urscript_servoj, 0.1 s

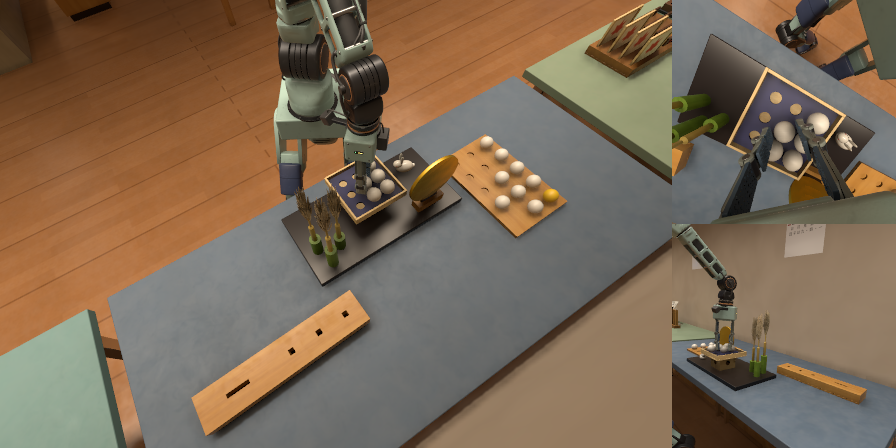R joints 12 2 39 130 -1 49 -50, 321 145 122, -1 0 -100, -98 20 1, 42. Torso joints 276. Base. Camera 793 139 772, -47 -8 -88, -2 100 -8
servoj([0.2092, 0.0332, 0.6792, 2.2743, -0.0237, 0.8510, -0.8810])
rq_move(178)
set_torso([0.276])
set_base([0.000, 0.000, 0.0000])

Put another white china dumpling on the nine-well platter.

servoj([0.2114, -0.0088, 0.6758, 2.2493, 0.0106, 0.9086, -0.9089])
rq_move(159)
